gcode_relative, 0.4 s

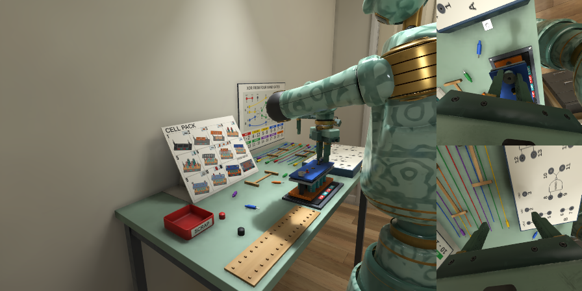R 422 -378 157, 0 0 -100, -99 12 0, 92. L 296 -120 107, 0 0 -100, -81 59 0, 26. Base. Camera 97 857 388, 57 -79 -22, -82 -58 -5

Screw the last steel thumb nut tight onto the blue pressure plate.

T2 G91 G1 X0.5 Y0.8 Z-0.1 A-0.1 B-0.2 C-46.8 S0.0
